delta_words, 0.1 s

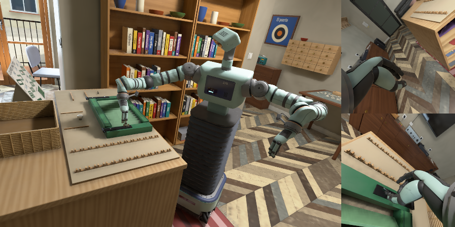R -182 513 982, 0 100 0, 21 0 -98, 26, tips 19 23 105, 18 76 105, 4 47 99. L 495 438 707, 0 100 0, 76 0 65, 12, tips 12 -27 104, 20 -51 105, 6 -52 105. Base. Camera 600, 5 40 91, 99 -13 0

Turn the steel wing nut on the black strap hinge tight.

R right 9 down 5 away 3 cw 10 open 2t500500500i500500500m500504505 L right 0 close 1t500500500i500500500m500500500 B500500500
